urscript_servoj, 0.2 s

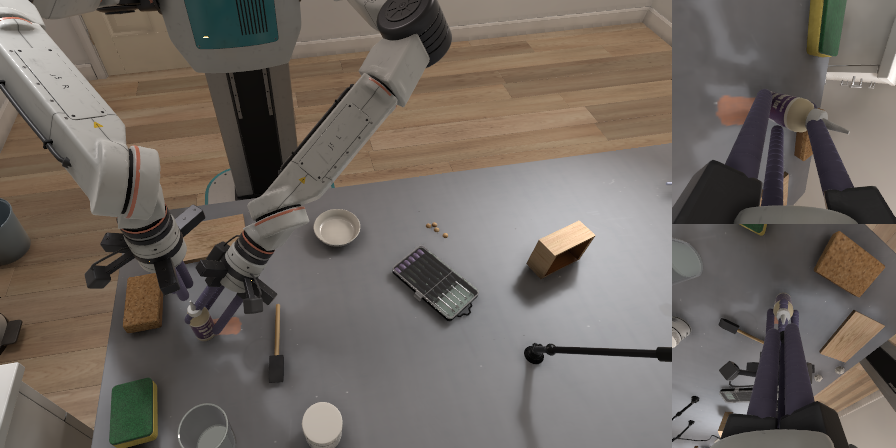R joints 116 15 48 65 104 86 -156, 738 -123 158, -1 0 -100, -26 -97 0, 9. L joints 97 16 58 78 -50 -21 69, 734 -112 47, 31 -65 -69, 29 -63 72, 44. Torso joints 656. Camera 1164 67 787, -63 9 -77, 17 99 -2
servoj([2.0188, 0.2692, 0.8369, 1.1418, 1.8081, 1.5059, -2.7186]) # right
rq_move(235) # right
servoj([1.6945, 0.2860, 1.0126, 1.3577, -0.8651, -0.3612, 1.2023]) # left
rq_move(159) # left
set_torso([0.656])

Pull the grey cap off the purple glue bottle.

rq_move(255) # right
rq_move(117) # left
